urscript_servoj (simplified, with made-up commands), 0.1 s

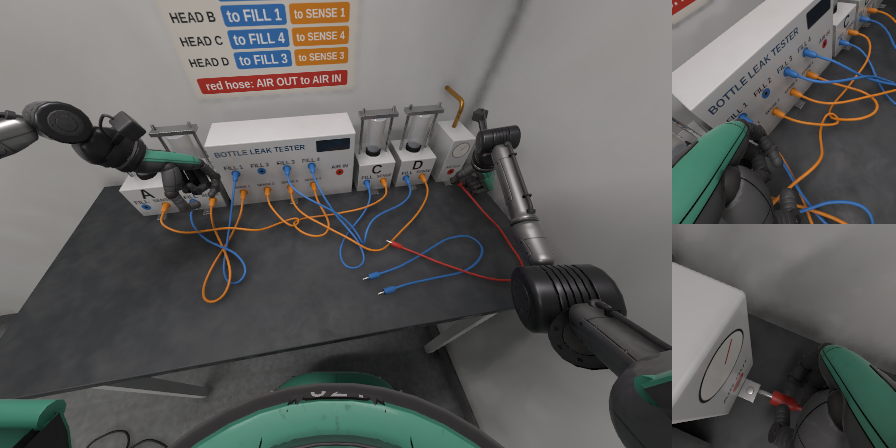R joints 45 19 -7 64 5 -84 86, 642 -366 879, 28 37 -89, 15 -93 -34, 2, tips 18 35 106, 18 57 108, 6 45 62, -10 44 55, -22 43 50. L joints 99 81 -99 111 101 -56 14, 443 270 1004, -27 -24 -93, -92 34 18, 14, tips 17 -27 106, 17 -67 107, 7 -44 74, -10 -40 66, -21 -39 60. Torso joints 301. Base. Head 0 47. Camera 109 0 1351, 63 0 -78, 0 -100 0
right: servoj([0.7786, 0.3386, -0.1164, 1.1119, 0.0885, -1.4671, 1.5094])
right: rq_move(251)
right: set_thumb([0.018, 0.035, 0.106])
right: set_index([0.018, 0.057, 0.108])
right: set_middle([0.006, 0.045, 0.062])
right: set_ring([-0.010, 0.044, 0.055])
right: set_little([-0.022, 0.043, 0.050])
left: servoj([1.7210, 1.4118, -1.7236, 1.9417, 1.7602, -0.9823, 0.2421])
left: rq_move(219)
left: set_thumb([0.017, -0.027, 0.106])
left: set_index([0.017, -0.067, 0.107])
left: set_middle([0.007, -0.044, 0.074])
left: set_ring([-0.010, -0.040, 0.066])
left: set_little([-0.021, -0.039, 0.060])
set_torso([0.301])
set_base([0.000, 0.000, 0.0000])
set_head([0.0015, 0.8210])

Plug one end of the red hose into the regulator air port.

right: servoj([0.8376, 0.3220, -0.1323, 1.0234, 0.0756, -1.4416, 1.5039])
right: rq_move(255)
right: set_thumb([0.019, 0.046, 0.100])
right: set_index([0.021, 0.045, 0.101])
right: set_ring([-0.010, 0.043, 0.055])
right: set_little([-0.022, 0.042, 0.051])
left: servoj([1.7213, 1.4126, -1.7234, 1.9431, 1.7601, -0.9825, 0.2427])
left: rq_move(218)
left: set_middle([0.007, -0.044, 0.075])
left: set_ring([-0.010, -0.041, 0.066])
left: set_little([-0.022, -0.039, 0.059])
